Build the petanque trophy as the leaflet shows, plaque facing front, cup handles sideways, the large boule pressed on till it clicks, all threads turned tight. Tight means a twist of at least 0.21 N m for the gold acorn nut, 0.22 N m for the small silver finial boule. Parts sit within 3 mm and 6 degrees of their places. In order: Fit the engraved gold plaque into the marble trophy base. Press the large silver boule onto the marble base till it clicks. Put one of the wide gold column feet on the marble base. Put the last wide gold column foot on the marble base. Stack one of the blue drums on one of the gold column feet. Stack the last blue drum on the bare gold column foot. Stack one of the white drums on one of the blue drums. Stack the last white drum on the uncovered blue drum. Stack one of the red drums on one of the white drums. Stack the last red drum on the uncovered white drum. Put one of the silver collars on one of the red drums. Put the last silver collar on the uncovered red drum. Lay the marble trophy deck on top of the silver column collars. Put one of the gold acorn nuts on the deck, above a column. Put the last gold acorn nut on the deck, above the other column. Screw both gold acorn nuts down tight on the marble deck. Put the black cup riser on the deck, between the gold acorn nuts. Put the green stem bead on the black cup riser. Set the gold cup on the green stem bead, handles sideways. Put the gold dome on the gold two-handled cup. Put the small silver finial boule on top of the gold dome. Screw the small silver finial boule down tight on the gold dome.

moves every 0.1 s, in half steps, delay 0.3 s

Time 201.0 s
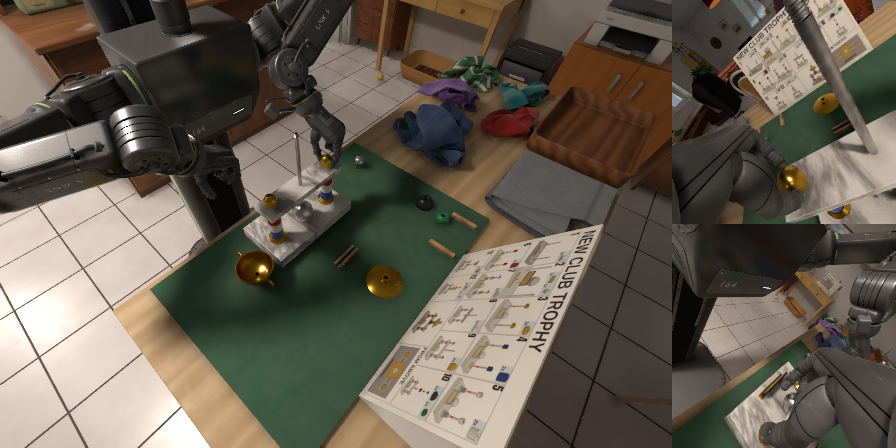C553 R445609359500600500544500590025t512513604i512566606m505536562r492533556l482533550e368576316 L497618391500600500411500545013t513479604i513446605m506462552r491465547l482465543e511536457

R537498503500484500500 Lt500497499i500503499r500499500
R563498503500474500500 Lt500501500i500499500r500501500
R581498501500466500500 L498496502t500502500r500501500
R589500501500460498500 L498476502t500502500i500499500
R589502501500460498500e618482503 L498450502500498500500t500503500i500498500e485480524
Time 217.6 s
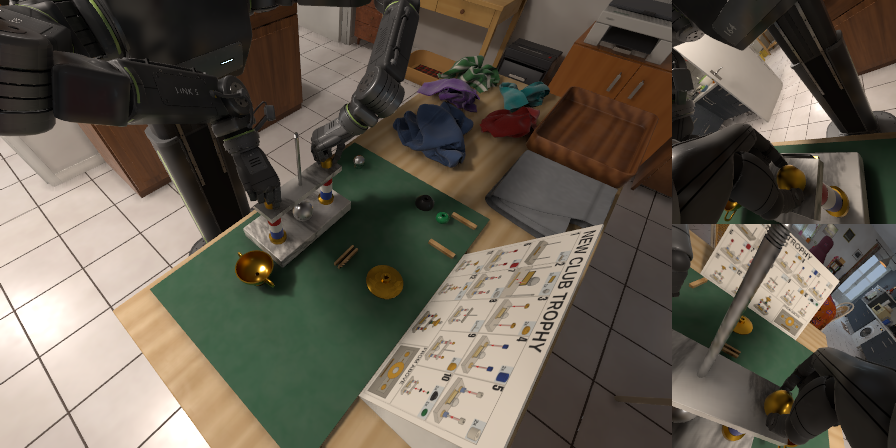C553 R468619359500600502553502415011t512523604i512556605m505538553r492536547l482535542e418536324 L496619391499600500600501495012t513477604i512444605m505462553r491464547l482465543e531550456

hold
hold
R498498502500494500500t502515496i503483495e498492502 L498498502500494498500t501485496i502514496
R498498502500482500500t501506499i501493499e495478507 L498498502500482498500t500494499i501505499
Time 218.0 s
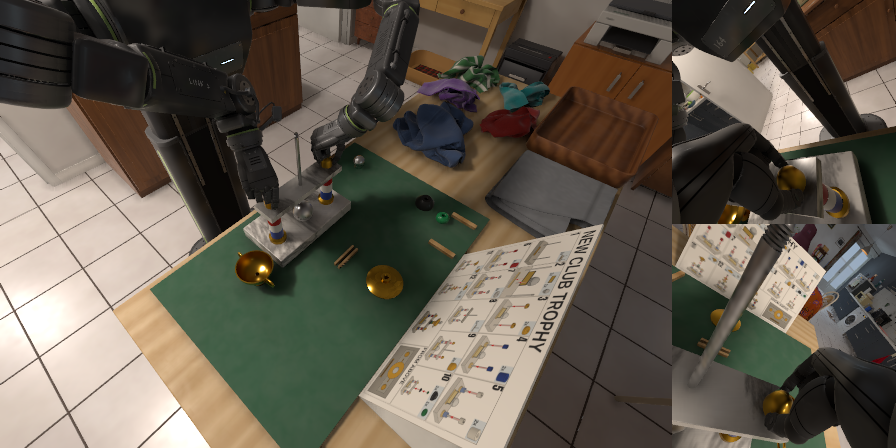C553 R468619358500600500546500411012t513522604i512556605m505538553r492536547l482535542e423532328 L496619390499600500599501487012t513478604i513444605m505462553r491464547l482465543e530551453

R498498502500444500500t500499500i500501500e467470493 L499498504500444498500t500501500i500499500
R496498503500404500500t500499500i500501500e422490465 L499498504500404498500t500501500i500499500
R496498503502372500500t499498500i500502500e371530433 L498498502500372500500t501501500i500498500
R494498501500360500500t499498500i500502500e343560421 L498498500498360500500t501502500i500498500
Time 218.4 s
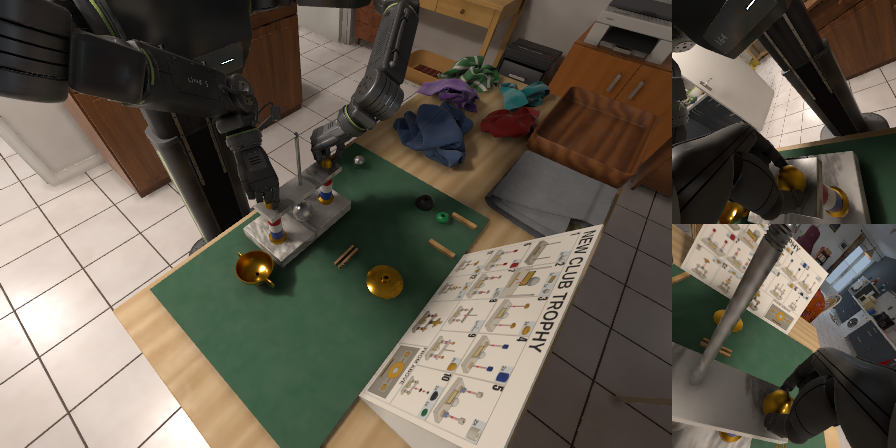C553 R468619359500600500550500414012t513522604i512556606m505538553r492536547l482535542e423531328 L496619390500600500600500492013t513479604i513444605m505462553r491464547l482465543e530550454

R496498499499370496500t499495500i500504500m500500501r500500501l500500501e354566436 L498496498498370502500t500505500i500496500m500500501r500500501l500500501e498454569
R495498497499388494500i501505499m500499505r500499503l501498502e383556458 L498496498496388503500i500496500m500501504r500500503l500501501
R497498496501404496500r500497504l501498504e416536476 L496496501496404503500m500500505r500501503l500502504e484430512
R498498500502414498500i500502500m500500505r500499504l500498505e446512490 L496496503496416503500i500499500m500500505r500501505l500501503e484434498
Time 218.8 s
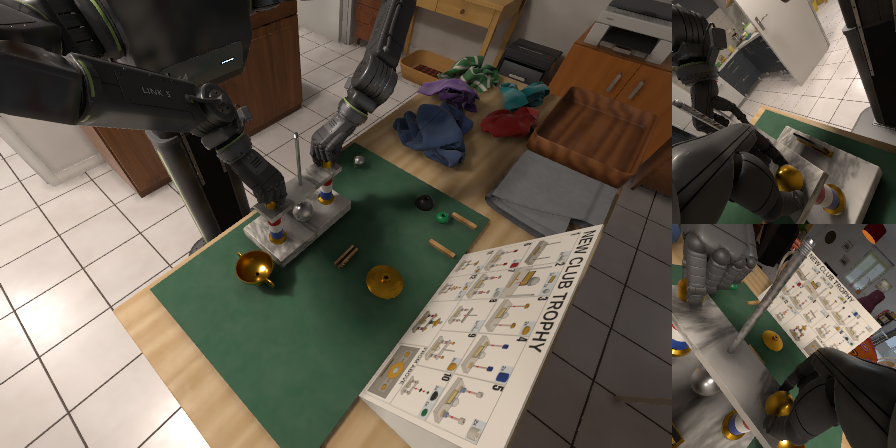C553 R468619359498600501592503460017t513519604i512560606m505538553r492536547l482535542e409532321 L497619391502600501585498553017t513480604i512440605m505462553r491464547l482465543e531546465

R500498500502426498500m500500505l500499504 L493494505498430502500m500500505l501502503e490466503
R500498500501436496500i500499500r500500502l500500503 L492496503499438504500m500501504r500501504l501501502e503514518
R500498502502442498500i500499500m500500503r500500502 L494496501498444502500l501501502e512550531
R500496502502446498500e547422534 L498498500498444500500r500500502e515570532
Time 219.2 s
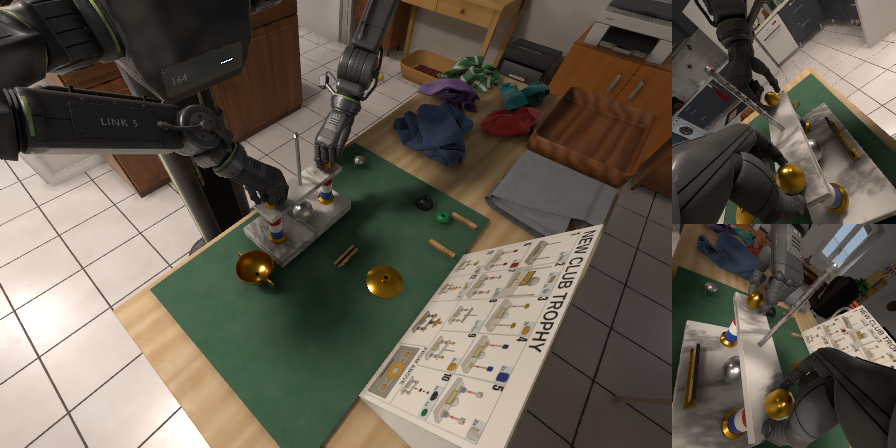C553 R468619359498600500599502512022t512516604i513564605m505537558r492534551l482533547e394538316 L497619391501600501547498588022t513484604i513437605m505463559r491466552l482467546e529536470

R502496498500448498500r500500502l500500501e540444527 L502498500498444498500m500500501l500500501
R506498497498438498500 L502498502498434498500
R504498497498420498500r500500502 L500498500498416498500
R498498500502402498500 L498498498498400498500l500499501
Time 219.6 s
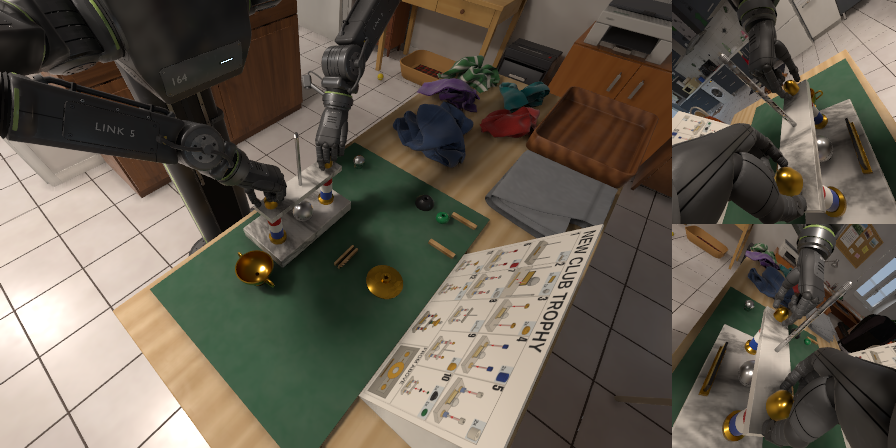C553 R468619359499600501590501543022t512515604i513563605m505537562r492534553l482533549e396531318 L496619391500600502518499598022t513484604i513437605m505464562r491466555l482468549e530540473

R492496501504380499500 L497498496498380500500e504532427
R494496503506364499500 L498498498498366500500e490492376
R497496505506352499500 L496498499498356500500e462414322
R499496506506352499500e600538520 L500496500499354496500e426358294
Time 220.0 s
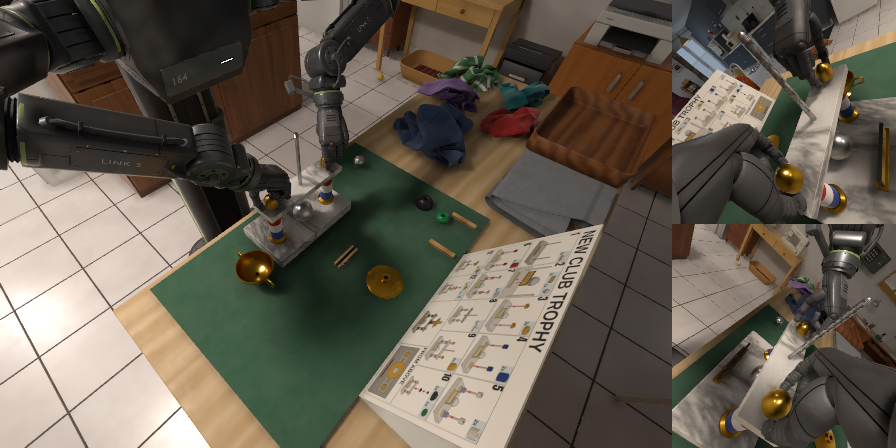C553 R469619358499600498565502576022t512515604i513563606m505537562r492534555l482533550e395538316 L496619391500600502474498597022t513484604i513437605m505464562r491466555l482467550e531549473

R499496504504384499500 L504496501499384494500e419362332
R497496505504424499500 L507494503501422492500e432404389
hold
R499498504
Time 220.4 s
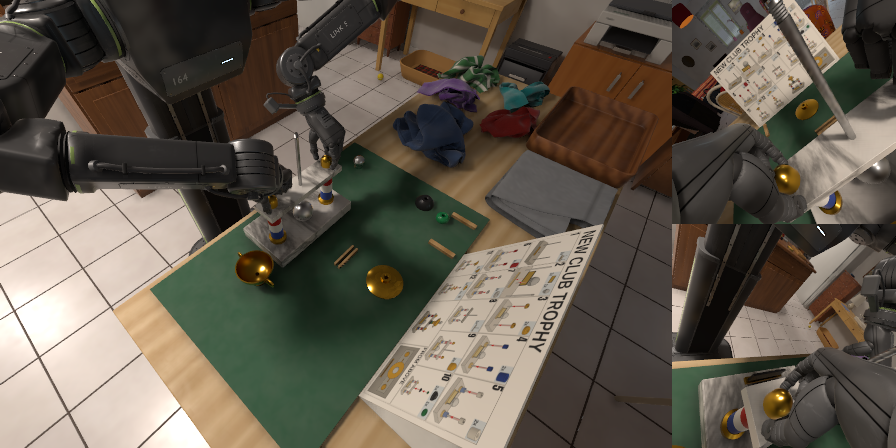C553 R468619358500600500496500600022t512515604i513563606m505537562r492534555l482533550e403550316 L495619390496600500416497554022t513484604i513437605m505464562r491466555l482467550e528542451

R501498504498494500500
hold
hold
L498498502
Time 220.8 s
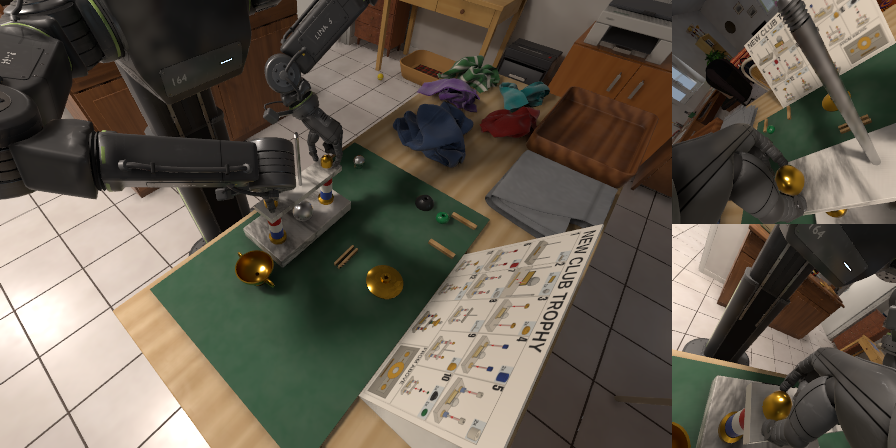C553 R468619359500600501472499596022t512515604i513563606m505537562r492534555l482533550e410551318 L496618391500600500405500532022t513484604i513437605m505464562r491466555l482467550e520530438

hold
hold
hold
L499498504
hold
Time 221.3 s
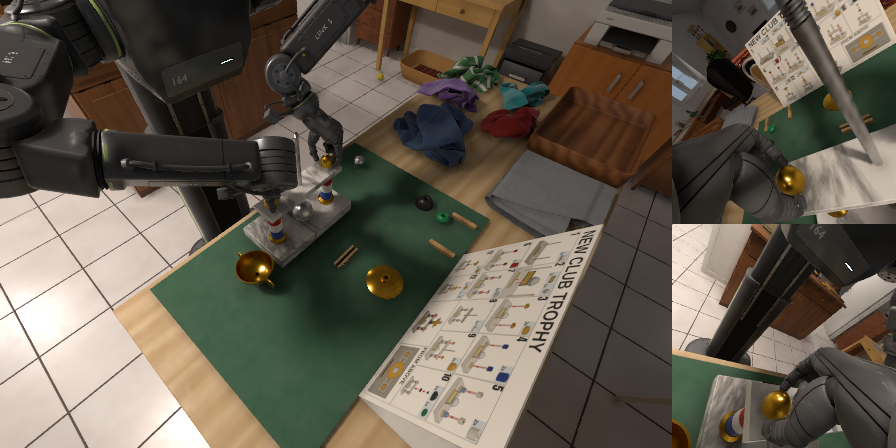C553 R468619359500600500472500596022t512515604i513563606m505537562r492534555l482533550e411551318 L496618391500600500405500532022t513484604i513437605m505464562r491466555l482467550e520530437

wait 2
R498500502500502500500t500502500i500497500 Lt500498500i500502500e495492497
R498500502500504500500t500508500i500491500 L498500500500502500500t500493500i500508500e491484493
R498500502500506500500t500510500i500494500 L498498500500504500500t500498500i500503500e487480492
R498500500500508500500t500504500i500494500 L498498500500508500500t500492499i501508499m500500499r500500499l500500499e487476496
R498498502500514500500t501502499i501495499 L498498502500514500500t501487497i502514496m500500497r500500497l500500498e483472496
